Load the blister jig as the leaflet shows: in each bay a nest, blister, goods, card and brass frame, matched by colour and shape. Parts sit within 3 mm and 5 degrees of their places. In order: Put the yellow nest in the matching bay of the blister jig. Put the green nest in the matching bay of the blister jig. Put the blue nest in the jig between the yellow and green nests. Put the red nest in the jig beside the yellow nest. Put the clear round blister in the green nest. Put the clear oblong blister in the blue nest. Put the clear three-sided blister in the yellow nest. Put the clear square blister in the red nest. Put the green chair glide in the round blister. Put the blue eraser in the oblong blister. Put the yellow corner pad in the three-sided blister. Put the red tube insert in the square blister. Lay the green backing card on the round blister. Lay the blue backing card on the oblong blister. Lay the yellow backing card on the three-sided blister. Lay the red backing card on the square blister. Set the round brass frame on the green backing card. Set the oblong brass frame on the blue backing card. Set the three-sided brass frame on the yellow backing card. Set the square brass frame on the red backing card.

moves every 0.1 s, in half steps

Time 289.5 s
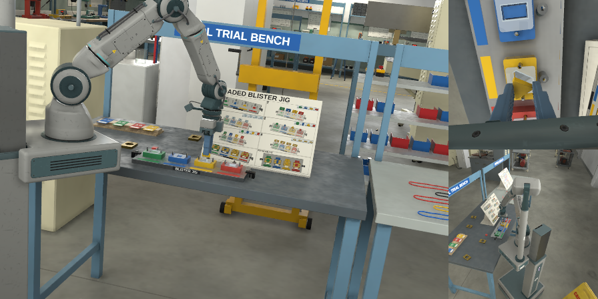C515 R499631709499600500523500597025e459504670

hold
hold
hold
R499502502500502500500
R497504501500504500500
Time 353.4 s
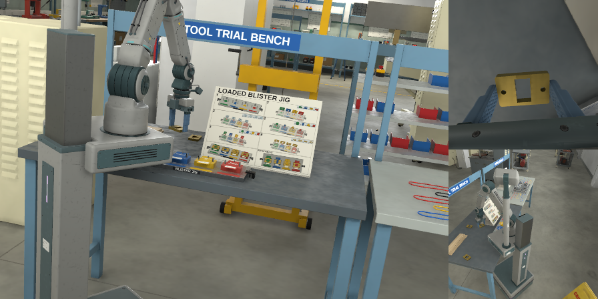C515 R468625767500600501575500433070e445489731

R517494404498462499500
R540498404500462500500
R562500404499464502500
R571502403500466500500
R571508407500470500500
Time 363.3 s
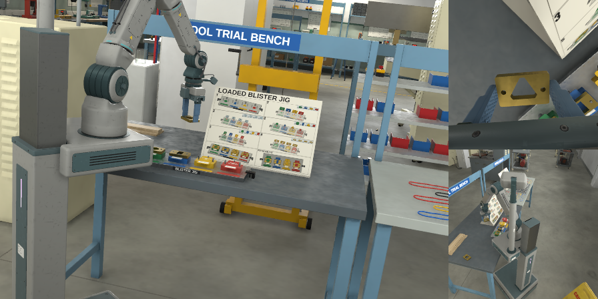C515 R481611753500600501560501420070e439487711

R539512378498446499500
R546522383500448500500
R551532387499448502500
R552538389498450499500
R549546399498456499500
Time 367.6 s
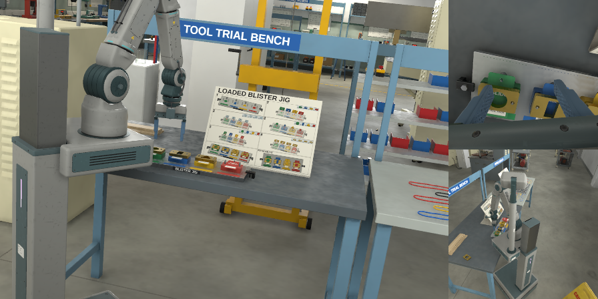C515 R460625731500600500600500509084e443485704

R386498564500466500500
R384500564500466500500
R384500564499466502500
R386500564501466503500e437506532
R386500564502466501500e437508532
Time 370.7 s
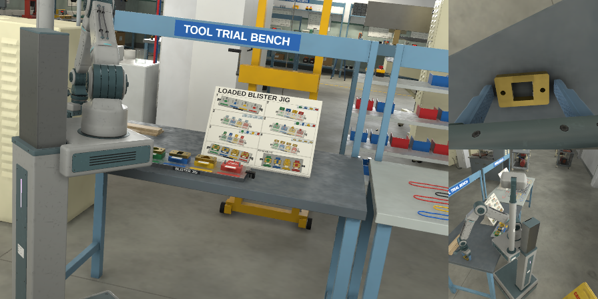C515 R366644784500600500554500584084e390512741

hold
hold
R500498500500500500476
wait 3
R500500500
hold
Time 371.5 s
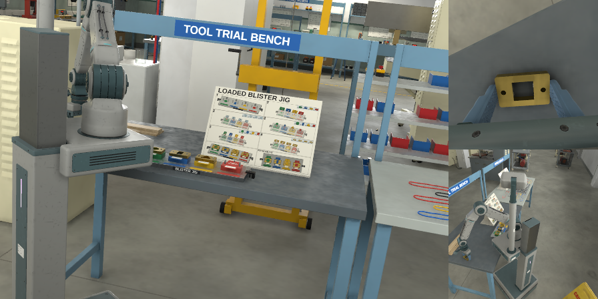C515 R366644784500600500554500584070e390512741

R500486500
R500464500
R511446493
R527440485500504500500
R555444472500508500500
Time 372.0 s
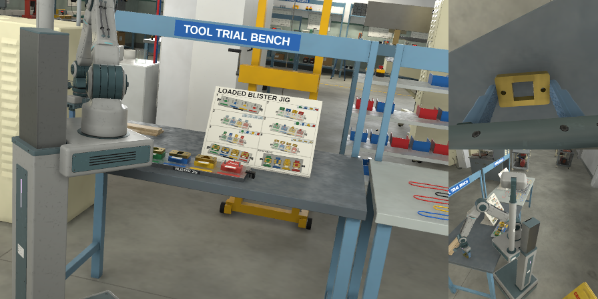C515 R368635782500600500555500584070e394505736

R584454457500512500500
R606466446500516500500
R613474442500522500500
R614482440498526499500
R617486439498528499500
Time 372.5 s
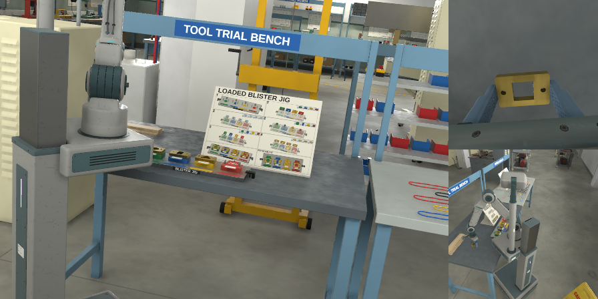C515 R395626768500600500568500573070e409492725

R619490440500530500500
R617492439500530500500
R617494439498530499500
R616494441498530499500
R616496441500530500500
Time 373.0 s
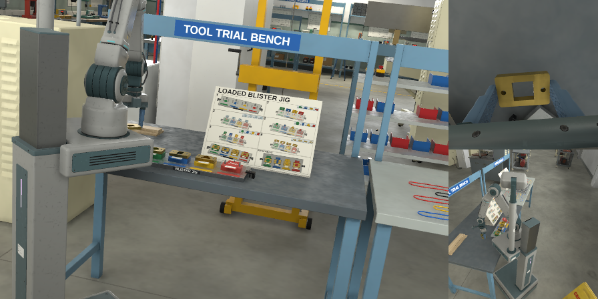C515 R427624752500600500586500551070e424486715

R617498439500530500500
R619498440500530500500
R617498439498530499500
R617498439498530499500
R617500439501530498500
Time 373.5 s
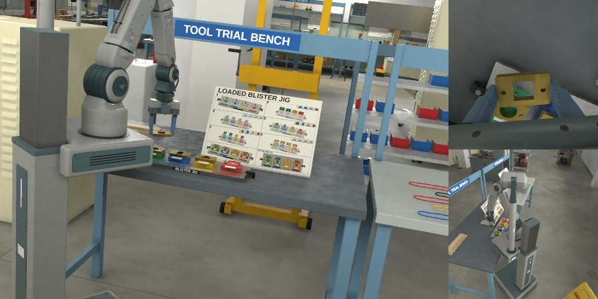C515 R458624736499600500597501525070e441484705

R619502440501530498500e552506475
R619502440500530500500
R616500441498530499500
R617502439498530499500
R617504439501528498500
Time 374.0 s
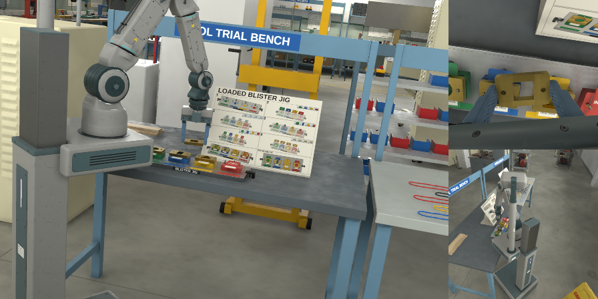C515 R490625719500600500600500497070e456488698

R616506441500526500500
R613508442500522500500
R608510444501518498500
R588514454501512498500
R559520469500508500500
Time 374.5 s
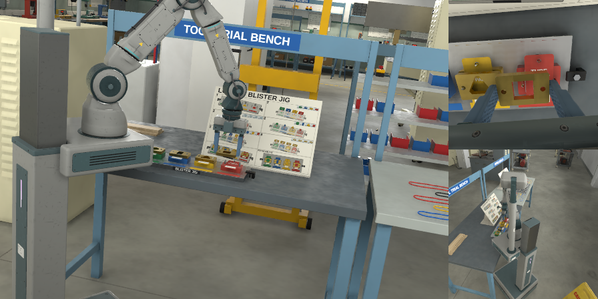C515 R519628704499600500598501479070e472495690

R532518484
hold
hold
hold
R500500500
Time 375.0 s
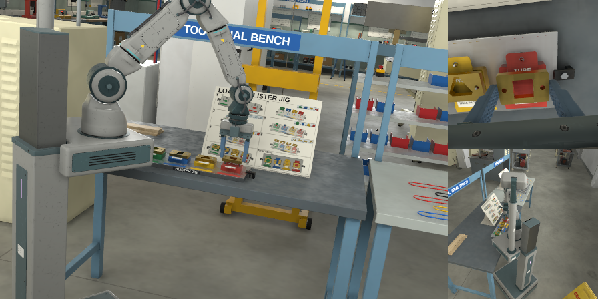C515 R523630702500600500597501477070e476498690

hold
R500500500
R499504502
R499508502
R500510500
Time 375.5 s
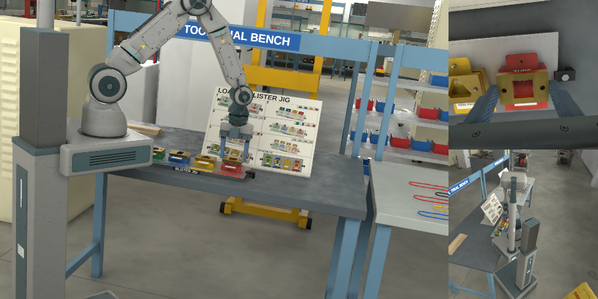C515 R523631702499600500597501477070e477499690

R500510500
R500508500
R500506500
R500504500
hold
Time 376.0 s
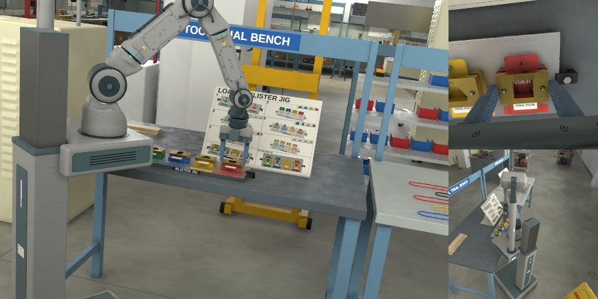C515 R523633702499600500597501477070e478500690

hold
R500502500500502500510
R500502500500502500507
hold
hold
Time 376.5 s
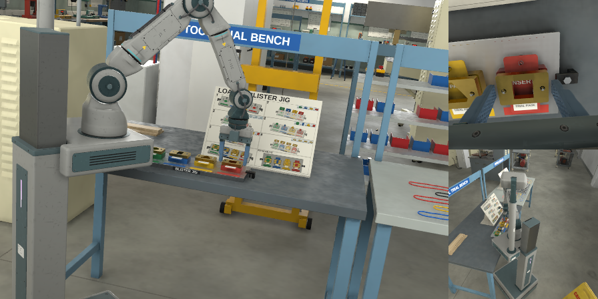C515 R523634702500600500597501476077e478500690

hold
hold
R497474497
R492448493
R474420478500502500500
R455404462500504500533
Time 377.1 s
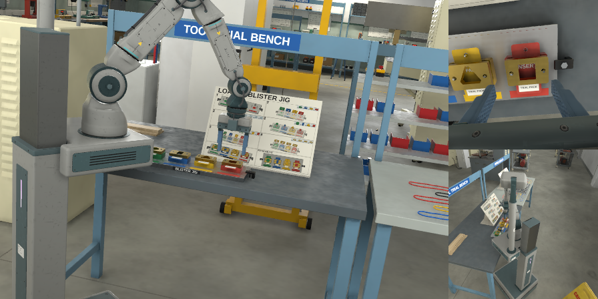C515 R519621699500600500597500475080e471493687

R442396449500504500500
R436396444500504500500
R431398444498504499500
R425400449497506501500
R421410466499506502500
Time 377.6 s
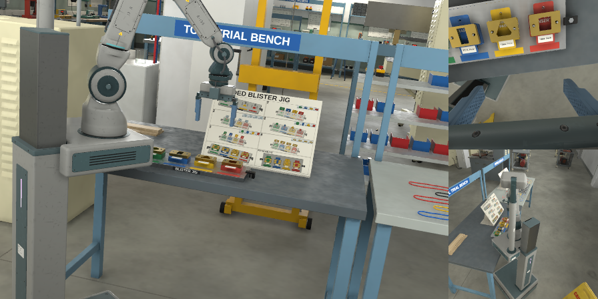C515 R501594686501600500596500471110e440477675

R419426489499506502500
R423458523
R431490549499504502500
R452518548499504502500
R471530532
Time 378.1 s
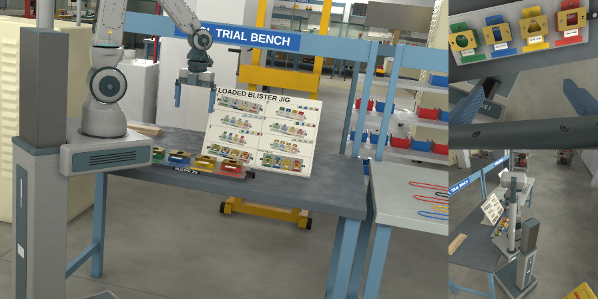C515 R483589693500600500595500467110e420473670

R488524515500502500500
hold
hold
hold
hold
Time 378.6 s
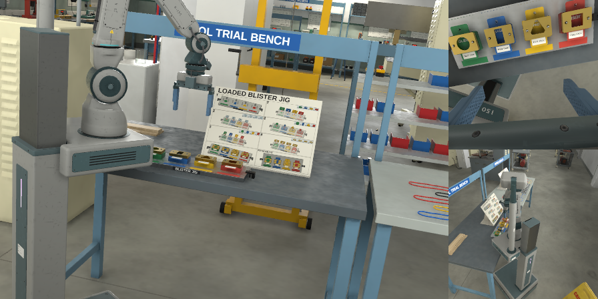C515 R483591694500600500594500467110e421473671

hold
hold
hold
hold
hold
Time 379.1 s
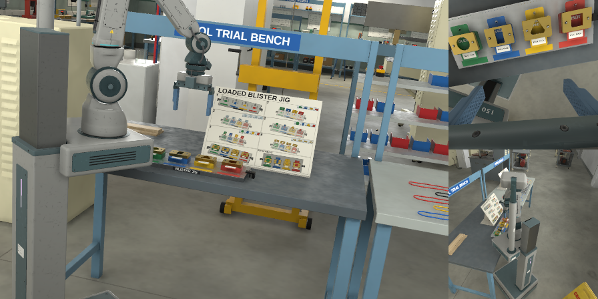C515 R483591694500600500594500467110e421473671

done
